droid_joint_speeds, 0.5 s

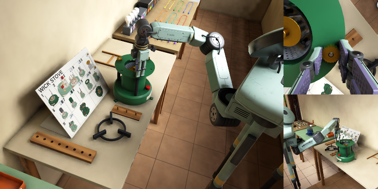R joints 51 119 -78 94 -60 99 164, 707 21 240, 0 0 -100, -90 44 0, 27. Torso joints 617. Base. Camera 174 835 959, 38 -63 -67, -80 -59 10

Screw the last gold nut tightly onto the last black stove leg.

[0.00, 0.01, 0.00, 0.00, 0.00, 0.00, 0.02, 0.65, 0.000, 0.000, 0.000, 0.000]
